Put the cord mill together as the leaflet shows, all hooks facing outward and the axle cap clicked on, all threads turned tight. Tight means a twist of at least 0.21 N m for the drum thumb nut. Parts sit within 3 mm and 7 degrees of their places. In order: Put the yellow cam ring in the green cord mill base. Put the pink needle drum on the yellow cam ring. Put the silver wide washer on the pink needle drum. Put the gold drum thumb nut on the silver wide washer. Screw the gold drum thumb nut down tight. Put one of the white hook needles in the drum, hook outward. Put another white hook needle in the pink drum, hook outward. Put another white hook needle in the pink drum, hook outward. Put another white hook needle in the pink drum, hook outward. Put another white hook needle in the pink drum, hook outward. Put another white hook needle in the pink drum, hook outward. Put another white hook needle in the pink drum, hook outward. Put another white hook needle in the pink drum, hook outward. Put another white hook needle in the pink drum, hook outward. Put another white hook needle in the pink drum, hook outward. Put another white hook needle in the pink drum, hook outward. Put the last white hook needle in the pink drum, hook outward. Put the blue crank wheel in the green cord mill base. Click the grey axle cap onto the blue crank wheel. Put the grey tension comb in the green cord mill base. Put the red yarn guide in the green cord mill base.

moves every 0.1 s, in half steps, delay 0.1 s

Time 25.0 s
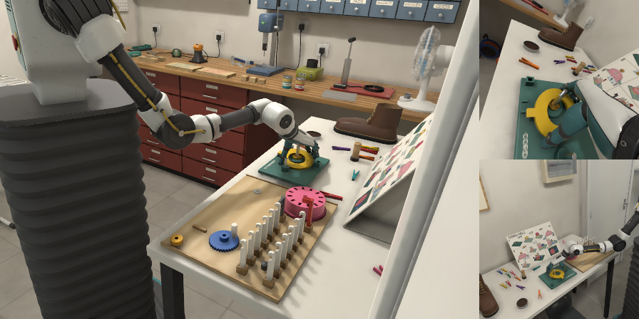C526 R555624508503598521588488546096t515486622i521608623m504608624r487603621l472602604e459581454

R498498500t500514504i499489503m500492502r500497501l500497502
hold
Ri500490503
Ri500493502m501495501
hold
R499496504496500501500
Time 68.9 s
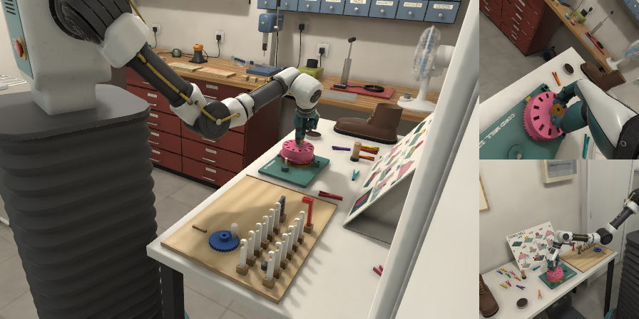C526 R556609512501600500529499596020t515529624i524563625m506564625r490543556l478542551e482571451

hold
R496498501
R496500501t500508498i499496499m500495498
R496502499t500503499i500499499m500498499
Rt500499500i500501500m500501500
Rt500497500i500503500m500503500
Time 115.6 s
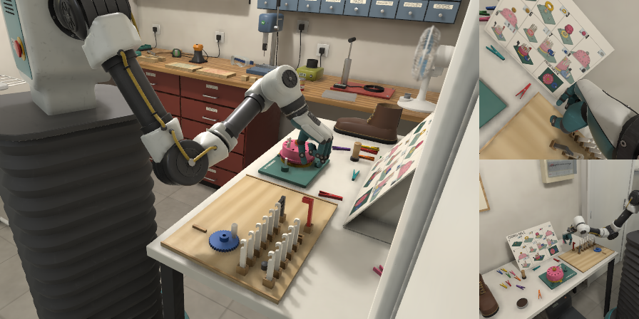C526 R552596445499600501595501467013t515527625i515567626m506544574r490540566l478539559e472582408

hold
hold
hold
R498500502
hold
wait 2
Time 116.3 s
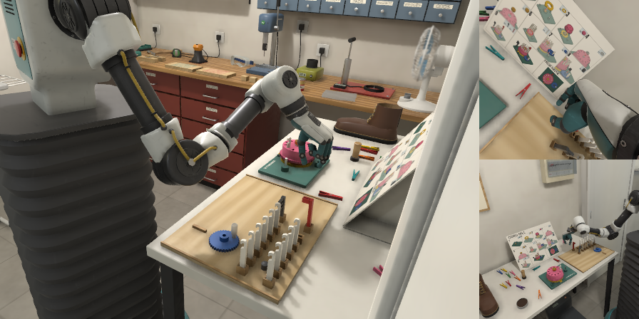C526 R552597445499600500595501467013t515527625i515567626m506544574r490540566l478539559e471583408

B499501499
B494504489
B486511472
B477519455
R486490499 B472524445
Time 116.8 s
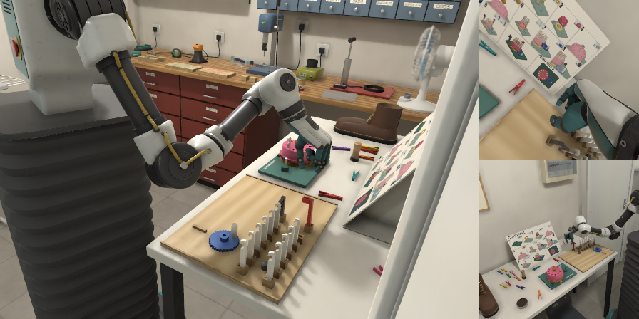C526 R546598434498600501592502461013t515527625i515567626m506544574r490540566l478539559e461583403

B472524444
B476520453
B485512471
hold
hold
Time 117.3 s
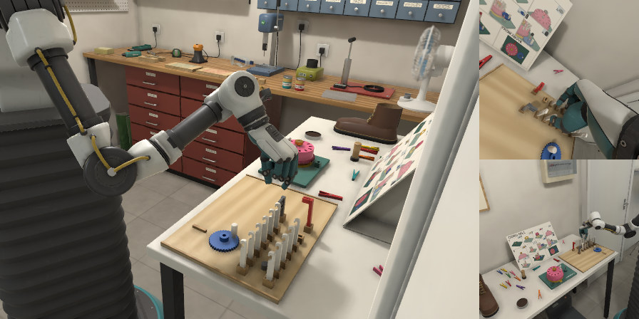C526 R526596415500600501586501449013t515527625i515567626m506544574r490540566l478539559e441582395

hold
hold
hold
hold
hold
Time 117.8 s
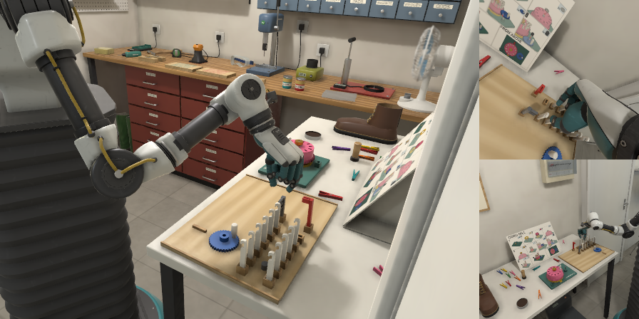C526 R528597415499600501586501449013t515527625i515567626m506544574r490540566l478539559e441583395

hold
hold
R502512502
R500528502498502498500
R498546502
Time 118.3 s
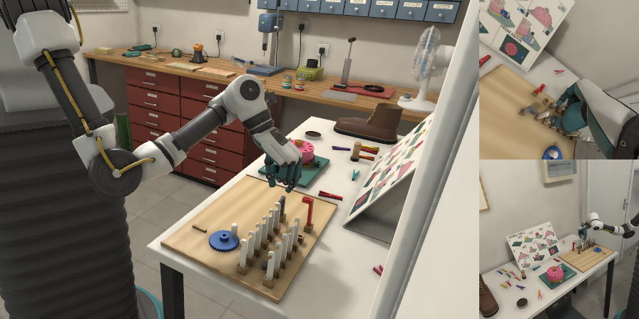C526 R528600415499600500586501449013t515527625i515567626m506544574r490540566l478539559e440583396

R496556501
R496548501
R498534500t500506500i500494500
R500516502
R498506502i501494500
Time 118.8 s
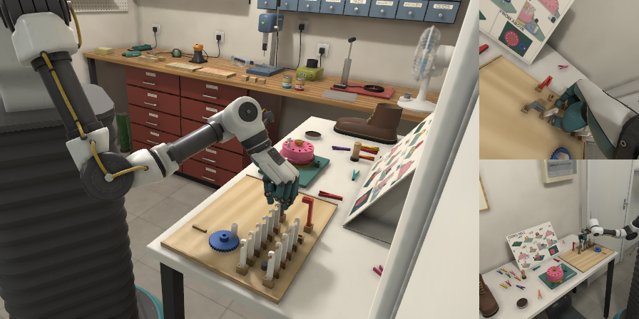C526 R528610415500600500586500448007t515531625i515562626m506544574r490540566l478539559e436586397

R498500500500502500500t500505500i501493500
Rt500505500i501494500
R498496502t500501500i500496500
Rt501507498i501493497m500500499r500500499
Rt501513495i502487494m500500497r500500497l501500497
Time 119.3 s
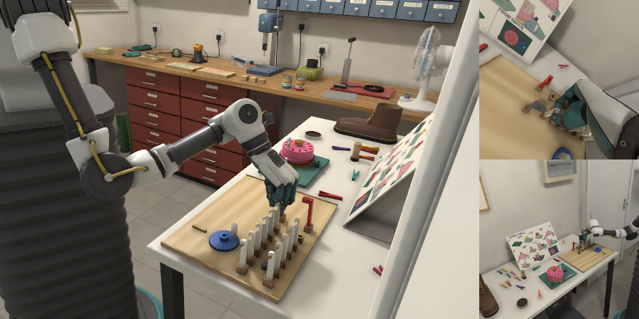C526 R528611415499600500585500448003t515533625i516558626m506544574r490540566l478539559e436586398

Rt502518493i503483493
Rm500500497r500500497
R498490500t502518494m500500497r500500497l501501498
R498480500t502517494i503482493m500500497l501501498
R498460502m500500497r500500497l500500498
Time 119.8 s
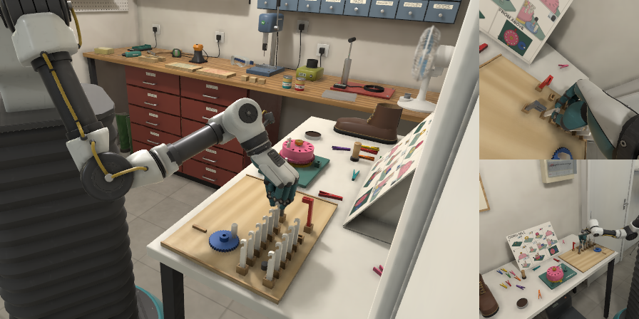C526 R528609415499600500585500447001t515535624i516557626m507544569r490540561l479540555e436585397

R498436502m500500497l500500498
R501414508500496500500m500500497r500501497l500500498
R503400516500492500500
R510412543500480500500m500500497r500501498l500501498
R518444576500464500500
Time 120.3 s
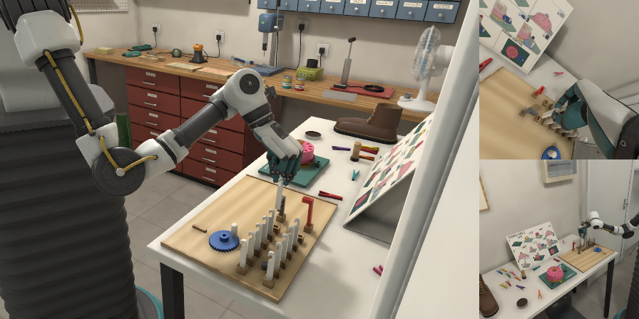C526 R529590418500600500588500453001t515535624i516557626m507544565r490541558l479540553e445582399

R525476605500450500500
R527494615500444500500m500501498r500501499l500501499
R527498615500444500500
R526498613500444500500
R526496613502444500500r499501499
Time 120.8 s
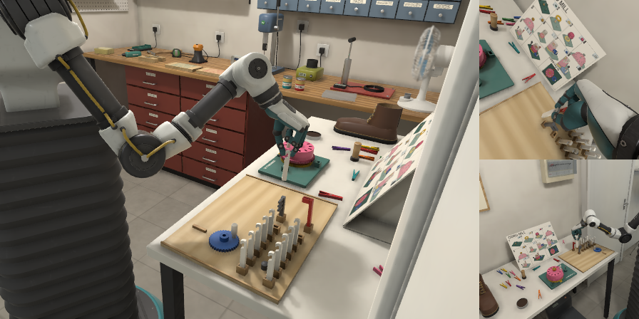C526 R536588445499600499600501497002t515535624i516557626m507545563r490542556l478542551e449582422

R526498613502444500500
R526498613502444498500
R527498615502442498500
R526496613502444500500
R526496611500444500500
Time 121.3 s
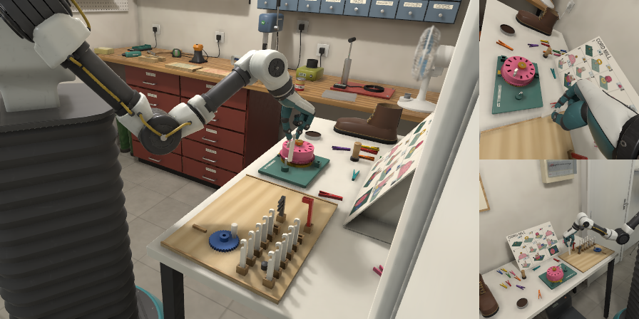C526 R544588473499600499590501544002t515535624i516557626m507545563r490542556l478542551e455574439

R524498614502444500500
R524498614502444500500
R523502604502448500500
R520508590502454498500
R513518563502468500500
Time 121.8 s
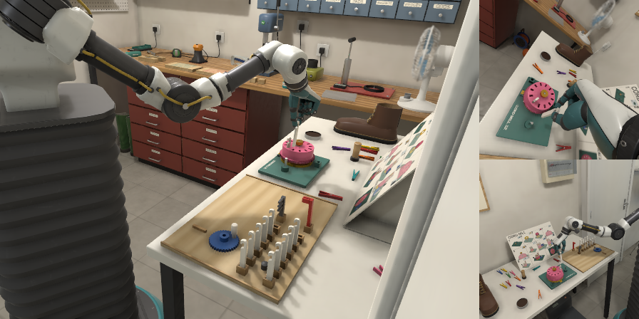C526 R550589500499600499560501580002t515535624i516557626m507545563r490542556l478542551e465557452

R506524532502484500500
R499522508
hold
hold
hold
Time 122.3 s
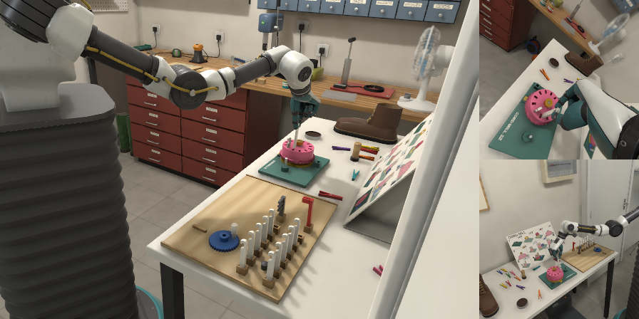C526 R551593504499600500555500584002t515535624i516557626m507545563r490542556l478542551e467554454

hold
hold
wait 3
R490498500500506498500
R488502500501510496500
R488508500502508498500
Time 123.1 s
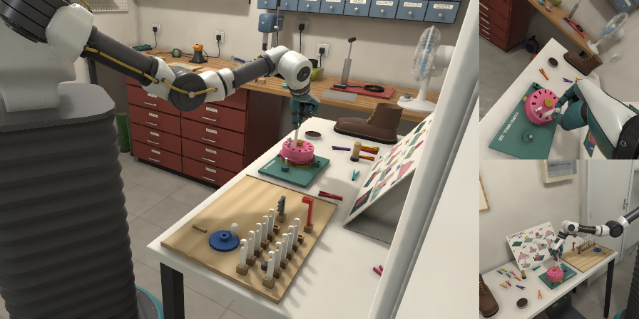C526 R550593504500600500557499582002t515535624i516557626m507545563r490542556l478542551e465556454

R494508499
R496508501
R498508500
hold
hold
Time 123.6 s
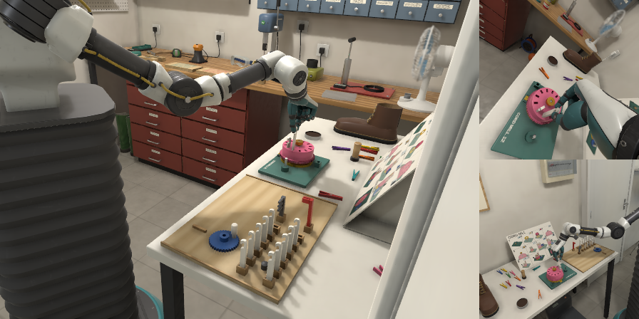C526 R550596504501600501559499581002t515535624i516557626m507545563r490542556l478542551e464557454

hold
R496496501
hold
R496504501
R496516501
R496532501500502500500
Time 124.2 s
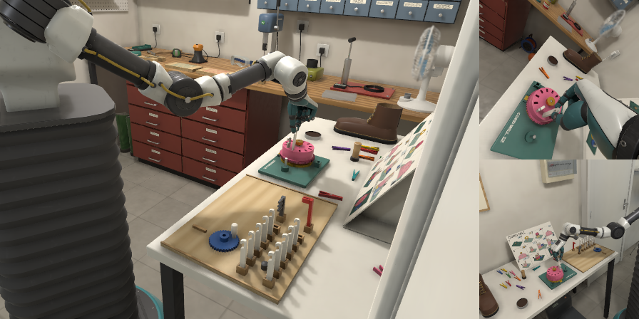C526 R550597504501600501559499581002t515535624i516557626m507545563r490542556l478542551e464558454

R496544501
R492542503498512500500
R487528508498530500500
R482512515500550500500
R481504518500562498500
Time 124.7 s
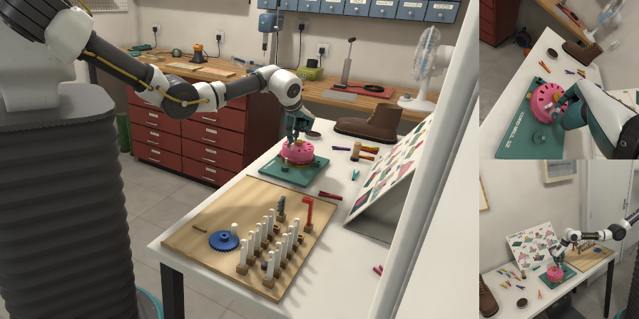C526 R549606505500600500573500569002t515535624i516557626m507545563r490542556l478542551e459562456

R483498519500560498500
R487494517500548498500
R492496510500530500500t501508498i501491497
R495500505500514500500t499500500i500499500
Rt500498500i500502500
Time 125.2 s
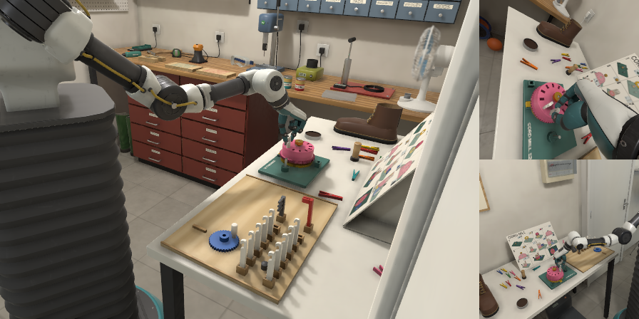C526 R546607508500600500592500539003t514534624i516558626m507545563r490542556l478542551e453563461

Rt500496500i499504500
Rt501493499i499509499m500500502r500499502l500499501
Rt501493500m500498506r500498506l500500503
Rt501497500i500505500m500499505r500499505l500499503
R498494500m500499507r500499503l501498506
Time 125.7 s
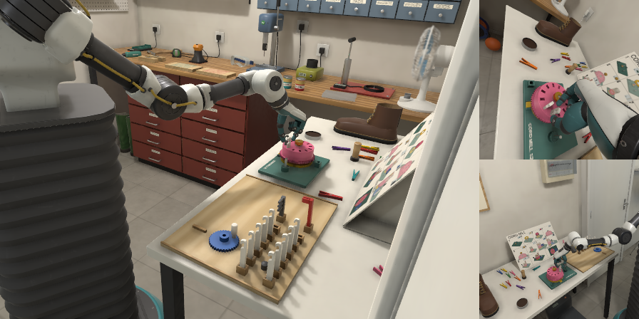C526 R546607508500600500592500539014t515526624i515567625m507544567r490541560l478541553e453563461

R498482498m499501504r500500502
R497468496t500501500i500499500m499501504r500500502l500500503
R493450483500504500500m500500502r500500502l500500502
R487444462500510500500m500500502r500500502
R480458424500522500500r500500502
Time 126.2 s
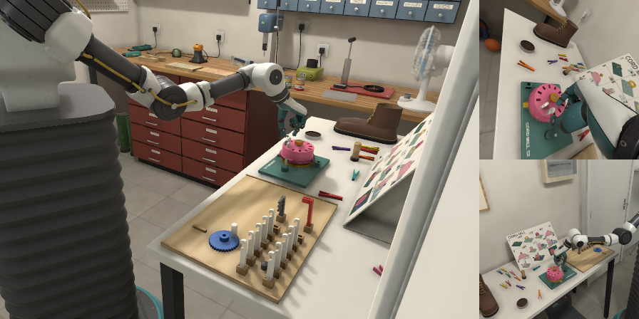C526 R545599505501600501593499537013t515527624i515567626m506544572r490541563l478540559e452564460

R475482395498530500500m500500502r500500502
R470500379498532500500r500500502l501500501
R470502377498532500500
R470502377500534502500
R472500377498534502500
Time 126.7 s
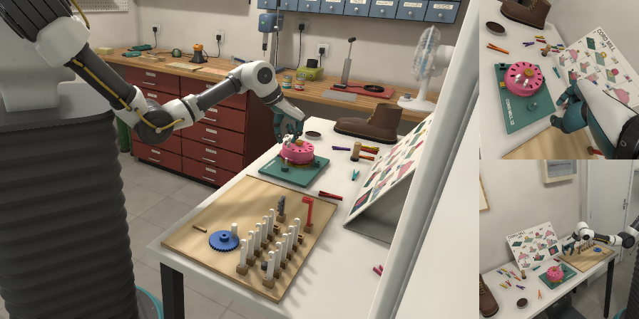C526 R539598477501600501599499511013t515527624i515567626m506544574r490541566l479539560e445578447

R472500375498534502500
R470500377498534500500
R470500377500534500500
R470500377498534500500
R472500377498534502500
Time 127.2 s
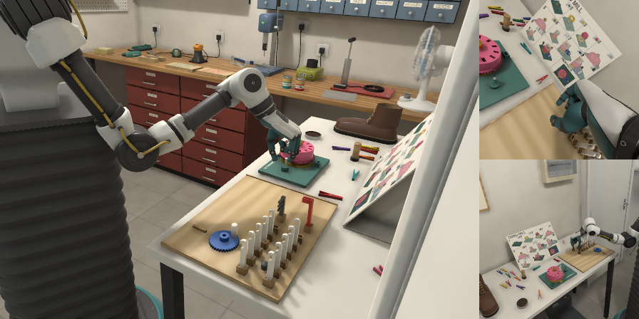C526 R532598446500600500598500482013t515527624i515567626m506544574r490541566l479539560e441586425

R470500379498532502500
R470500377500532500500
R471500381500532500500
R474506391498530500500
R477512407498526502500
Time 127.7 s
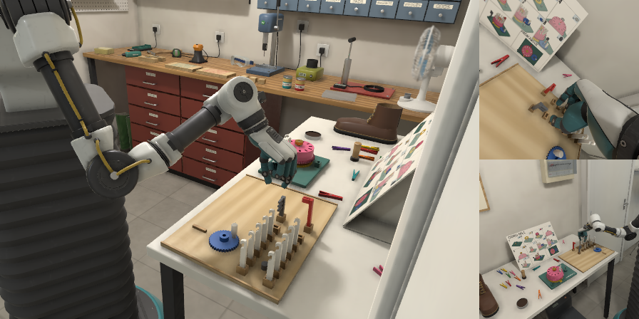C526 R525599416500600500590500455013t515527624i515567626m506544574r490541566l479539560e437584393

R486520442500518502500
R493524475500508500500
R497518496
hold
hold
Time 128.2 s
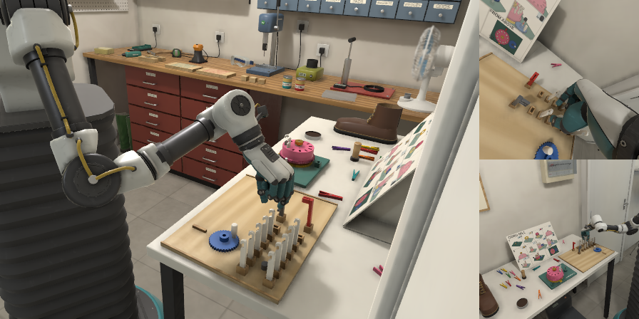C526 R523604408500600500586500449013t515527624i515567626m506544574r490541566l479539560e435581383

hold
hold
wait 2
R501498504
hold
hold
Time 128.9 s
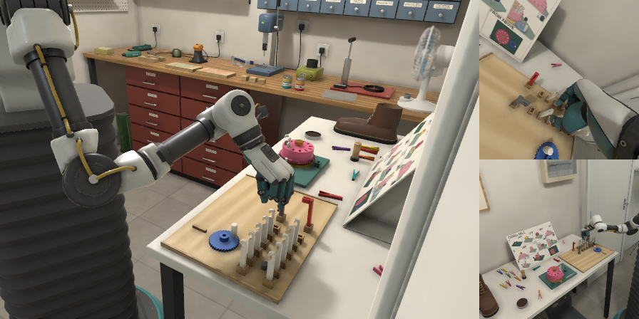C526 R524604408500600500586500449013t515527624i515567626m506544574r490541566l479539560e435581384

hold
R498508502500502500500
R498520502
R498528502
R500524502t500504500i500495500
R498516500
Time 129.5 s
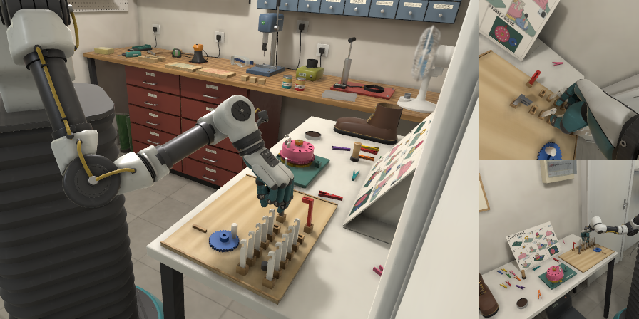C526 R524609408499600500585501448013t515527624i515566626m506544574r490541566l479539560e433583386

Rt500504500i500495500
R498500502t500504500i501494500
Ri501494500
Rt500504500i501494500
Rt500502500i500496499
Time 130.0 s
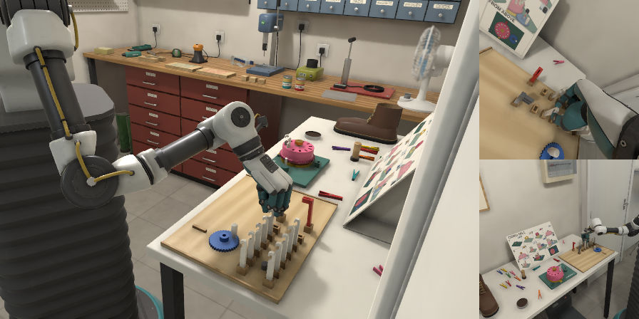C526 R524610408500600500585500448004t515533624i516559626m506544574r490541566l479539560e433583386

Rt501509497i501491496m500500498r500500498l500500498
Rt501515495i502485494m500500497r500500497
Rt502517494i503484494m500500497l501500497
R498490500t502517494i503484494m500500497r500500497
R498480502m500500497r500500497l501501497
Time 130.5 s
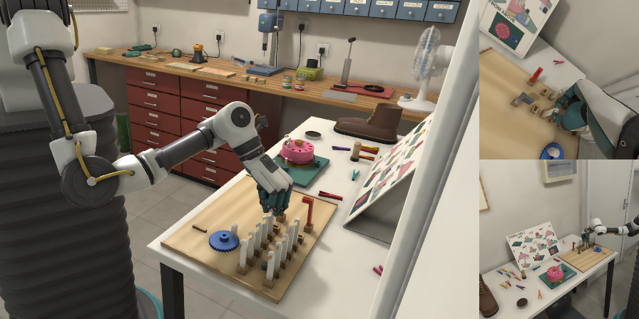C526 R524610408500600500585500448001t515534624i516557625m506544571r490540563l479539557e433583386

R498460502m500500497
R501438504i502483493m500500497r500500497l500500498
R502432524500488500500m500500497l500500498
R509446561500468500500m500500497r500501497l500500498
R513466597500450500500
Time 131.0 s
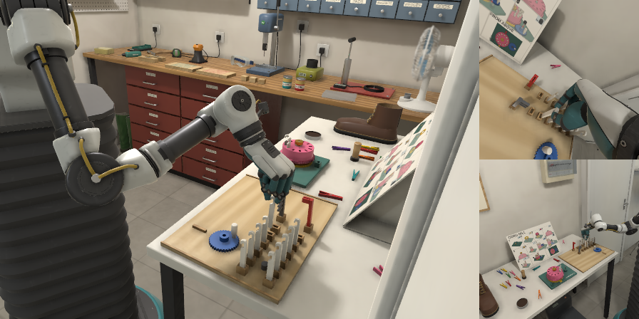C526 R524599410500600500588500452001t515534624i516557625m507544567r490540559l479540554e438581387

R518476615500440500500m500500497r500501498l500501498
R519482618500436500500
R519484617500436500500
R520484614500438500500m500501499r500501499l500501499
R522484612500442500500
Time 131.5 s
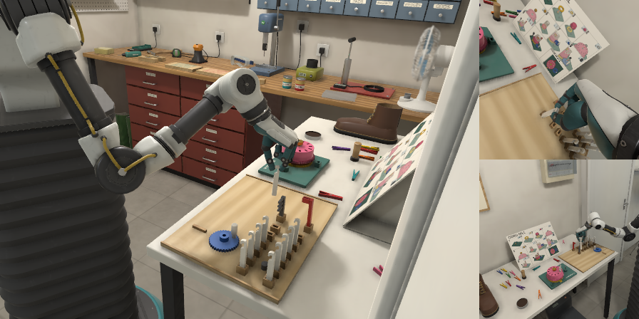C526 R529594438499600500600501502001t515534624i516557625m507545564r490541557l478541552e442585411

R526484613500446500500
R530484612500450500500
R532486612502452500500
R534486610502454498500
R536486609502456498500
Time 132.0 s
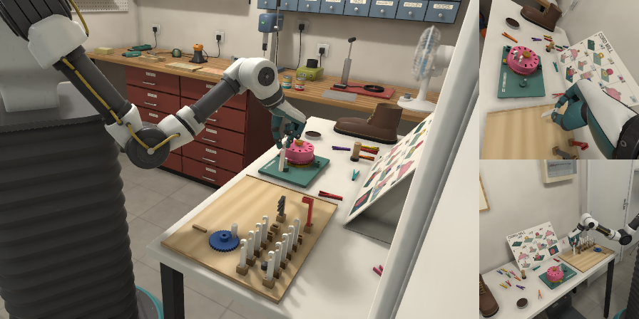C526 R537591466499600499589501546002t515534624i516557625m507545563r490542556l478542551e451578433

R536486609502456500500
R536486609500456500500
R536486609500456500500
R532490602502460498500
R528500588502466498500
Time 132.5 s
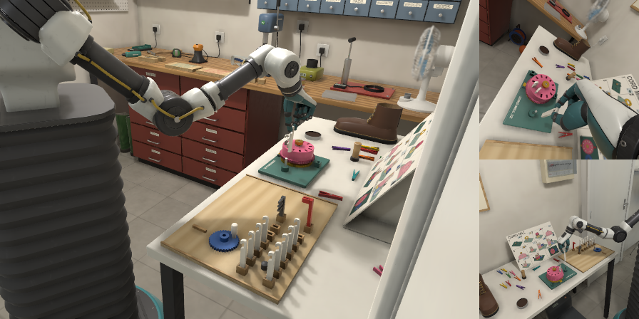C526 R547589493499600499565502576002t515534624i516557625m507545563r490542556l478542551e463561450

R519510562502474498500
R510520531
R501520508
R498510500500500500500
hold
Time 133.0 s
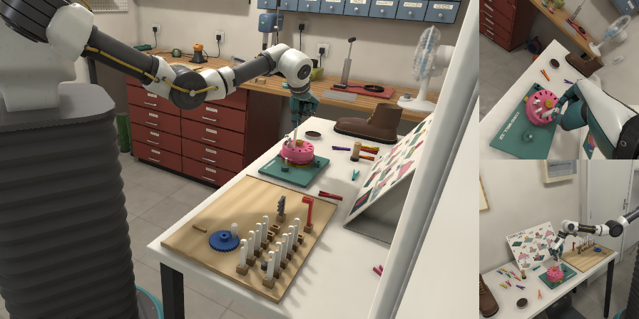C526 R551593504500600499553501585002t515534624i516557625m507545563r490542556l478542551e467554454

hold
hold
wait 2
R496496499
hold
R496496499
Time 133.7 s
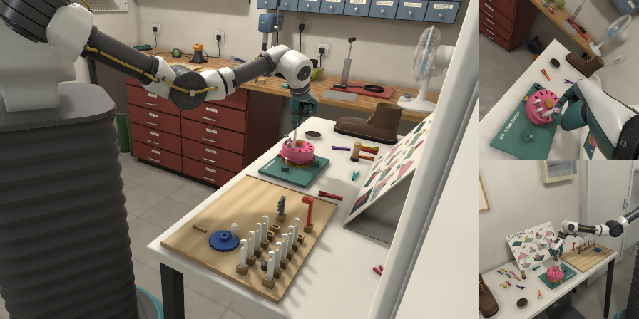C526 R551593504499600499553501585002t515534624i516557625m507545563r490542556l478542551e467554454

hold
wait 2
R498500498502504500500
R497504496504508499500
R497510496
R498510498
